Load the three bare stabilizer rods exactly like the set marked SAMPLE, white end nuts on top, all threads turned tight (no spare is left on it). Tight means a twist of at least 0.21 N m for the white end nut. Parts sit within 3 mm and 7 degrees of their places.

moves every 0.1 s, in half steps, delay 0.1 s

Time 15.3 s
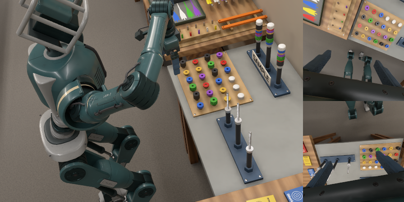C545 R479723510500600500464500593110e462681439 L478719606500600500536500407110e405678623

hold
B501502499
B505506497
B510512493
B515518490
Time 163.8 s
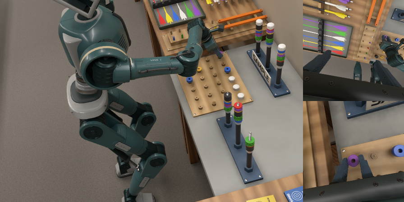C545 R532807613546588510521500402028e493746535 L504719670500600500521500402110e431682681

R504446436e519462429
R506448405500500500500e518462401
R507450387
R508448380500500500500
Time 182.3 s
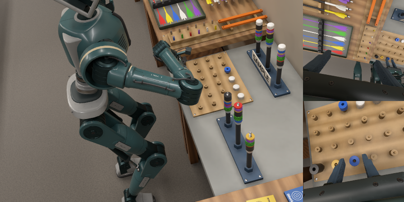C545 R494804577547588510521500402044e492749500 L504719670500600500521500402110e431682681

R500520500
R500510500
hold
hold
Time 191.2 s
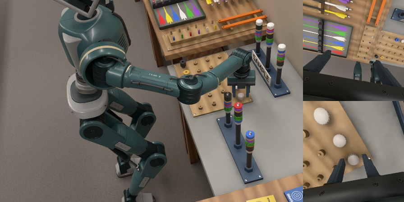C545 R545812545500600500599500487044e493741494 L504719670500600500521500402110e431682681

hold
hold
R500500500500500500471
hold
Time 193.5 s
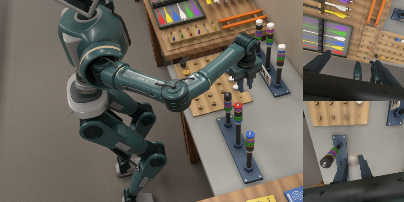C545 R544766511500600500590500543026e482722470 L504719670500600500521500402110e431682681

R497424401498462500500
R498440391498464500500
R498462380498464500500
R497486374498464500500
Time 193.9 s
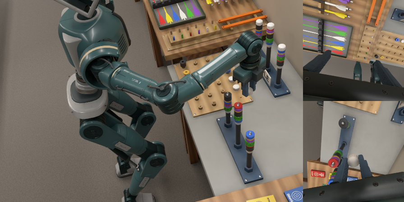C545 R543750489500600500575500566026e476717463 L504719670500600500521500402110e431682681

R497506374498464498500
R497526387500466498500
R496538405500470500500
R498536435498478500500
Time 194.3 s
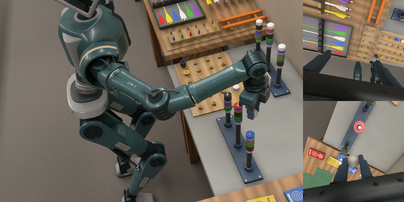C545 R542750462500600501556499583026e471718458 L504719670500600500521500402110e431682681

R500528465498486498500
R500516488
hold
R500500500
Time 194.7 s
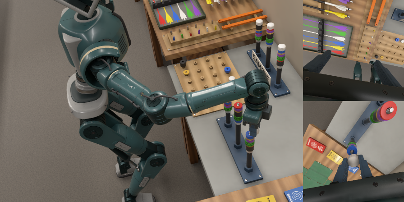C545 R542756453500600500546500589026e469720456 L504719670500600500521500402110e431682681

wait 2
R496502503
R493502503
R491504504
R489504504
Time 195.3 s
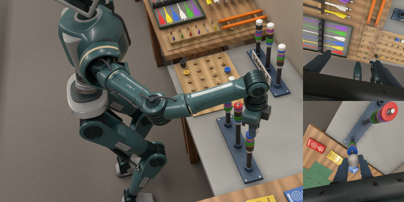C545 R541756453500600500546500589026e468720456 L504719670500600500521500402110e431682681

R489504504
R491504504
R496506503
R500506502
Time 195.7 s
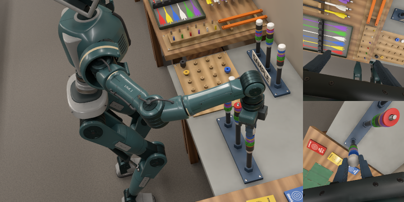C545 R539757454500600500546500589026e466721454 L504719670500600500521500402110e431682681

R500508500
R500508500
R500510500
R502510500
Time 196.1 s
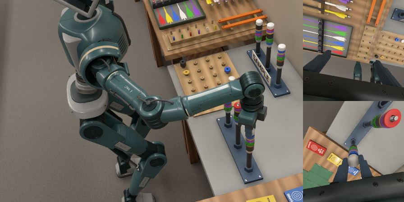C545 R539759454500600500546500589026e466721454 L504719670500600500521500402110e431682681

R500500500
R502500500
hold
hold
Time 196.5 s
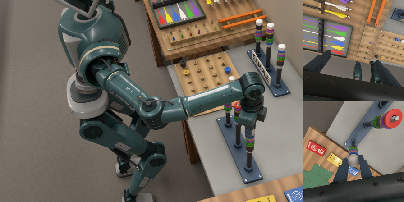C545 R539759454500600500546500589026e465721453 L504719670500600500521500402110e431682681

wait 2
R502500498500542500500
R502502498500586500500
R502502498500604500500
R502502498500604500500
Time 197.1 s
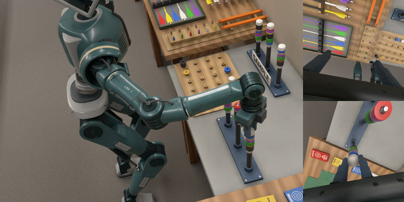C545 R539759454500600500570500571026e466721453 L504719670500600500521500402110e431682681

R502502498500604500500
R502502498502604500500
R499502496502606500500
R499502496500606500500
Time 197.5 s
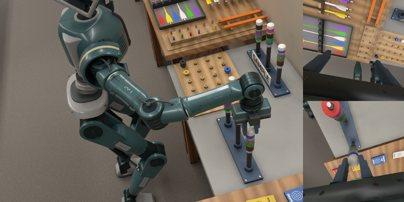C545 R539759454500600500600500503026e466722453 L504719670500600500521500402110e431682681

R500502498500606500500
R500502498502606500500
R500502498502604502500e498494500
R500502498502604502500
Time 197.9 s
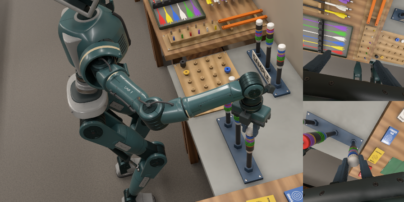C545 R538759454500600500572500431026e465723453 L504719670500600500521500402110e431682681

R500502498500604502500
R500502498502604502500
R498502498502604502500
R498502498502604502500
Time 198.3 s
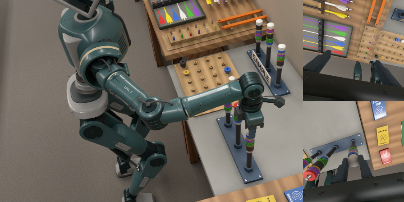C545 R538759454500600499504499400026e465722453 L504719670500600500521500402110e431682681

R500502498502604502500
R500502500502604502500
R500502500502604500500
R500502500502604500500
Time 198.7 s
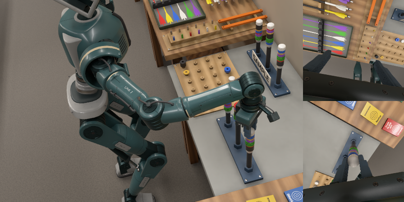C545 R538759454500600499440499420026e466723453 L504719670500600500521500402110e431682681

R500502500502604500500
R500502500502604500500e496496499
R500502500504604499500
R500502500502604500500
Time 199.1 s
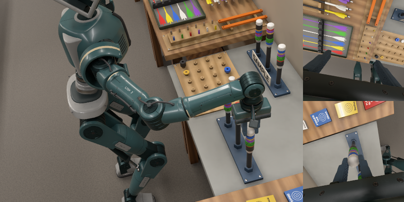C545 R538759454499600499400499495026e466722454 L504719670500600500521500402110e431682681

R500502500502602500500
R502502500502604500500
R502502500500604500500
R502502500500596500500
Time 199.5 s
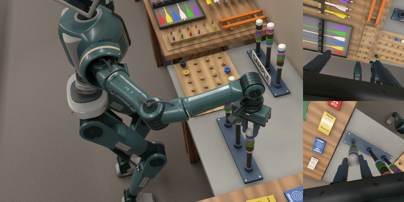C545 R539759454499600500425500566026e466723454 L504719670500600500521500402110e431682681

R502502500502560500500
hold
hold
R502500500500500500500
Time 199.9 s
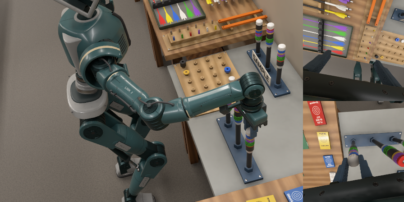C545 R539759454500600500463500593026e466723454 L504719670500600500521500402110e431682681

hold
hold
R502502500500490500511
R502502500500476500500
R500500500500442500500
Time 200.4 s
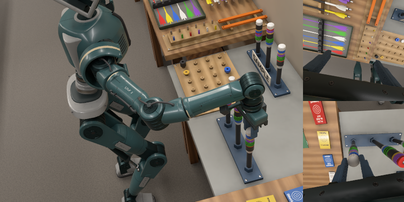C545 R539760454500600500458500591034e466723454 L504719670500600500521500402110e431682681

R500498500500412500500
R500500498500396500500
R500502500500394500500e494494499
R500500500500394498500
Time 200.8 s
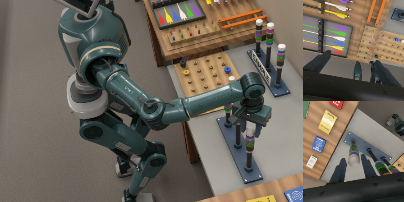C545 R539759454500600500417500555037e466723454 L504719670500600500521500402110e431682681

R500498500500394498500
R500500498500394500500
R500500500500394500500
R500500500500394498500
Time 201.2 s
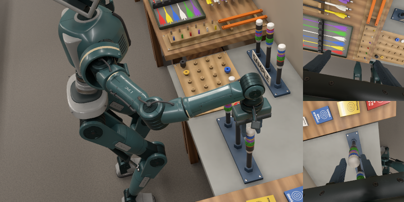C545 R539760454500600500405500470037e466722454 L504719670500600500521500402110e431682681

R498500500498394498500
R498500498498394500500
R500500500500394500500
R500500500500394500500
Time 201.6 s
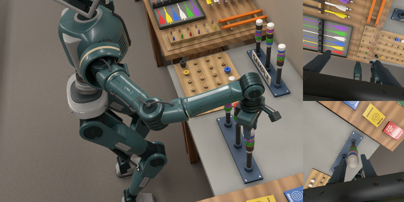C545 R538760454500600500446500416037e466723453 L504719670500600500521500402110e431682681

R500500500500394500500
R500500500500394500500e500494500
R500500500500392498500
R500500500500392498500
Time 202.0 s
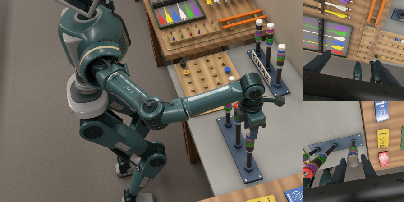C545 R539759454500600500532500405037e466722454 L504719670500600500521500402110e431682681

R500500500500394500500
R502500500500394500500
R500500500500394500500
R500500500500394498500
